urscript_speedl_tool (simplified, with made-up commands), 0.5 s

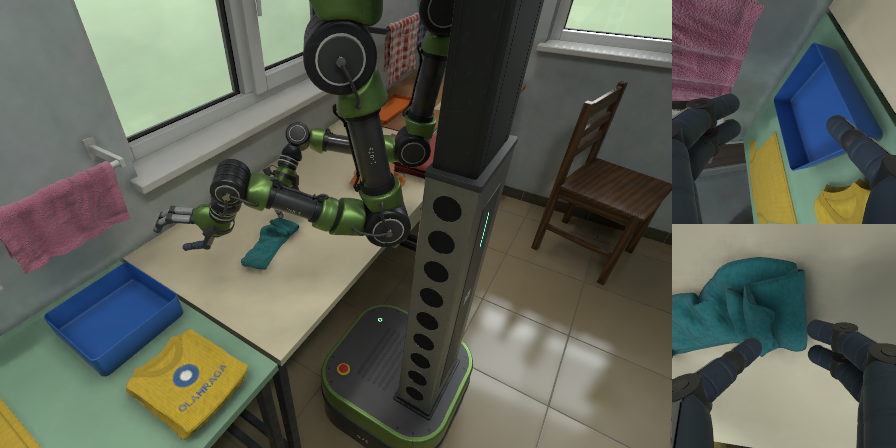R -180 761 1034, -7 99 -12, 49 14 86, 37, tips 0 -27 146, 12 27 147, -12 27 146. L -397 603 730, -89 44 8, 45 88 14, 70, tips 0 44 146, 12 -44 147, -12 -43 147. Base. Camera 979, -2 62 78, 100 3 0

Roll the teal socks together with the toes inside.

right: speedl(in_tool([-0.002, 0.032, 0.007, 0.04, 0.00, 0.00]), a=5)
right: rq_move(183)
right: set_thumb([0.000, -0.003, 0.001])
right: set_index([0.000, 0.000, 0.000])
right: set_middle([0.000, -0.002, 0.000])
left: speedl(in_tool([0.001, 0.000, 0.000, 0.00, 0.00, 0.00]), a=5)
left: rq_move(113)
left: set_thumb([0.000, 0.000, 0.000])
left: set_index([0.000, 0.000, 0.000])
left: set_middle([0.000, 0.000, 0.000])
set_base([0.000, 0.000, 0.000])
